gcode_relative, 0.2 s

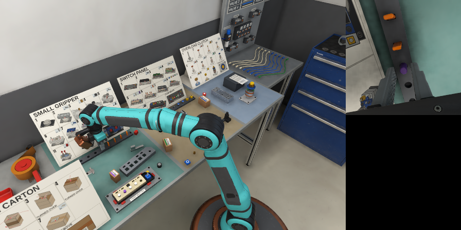R 714 437 37, 0 0 -100, -100 -8 0, 25. Base. Camera -147 615 975, 59 -45 -67, -61 -80 0

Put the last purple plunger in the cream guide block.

G91 G1 X-0.5 Y-0.2 Z-1.8
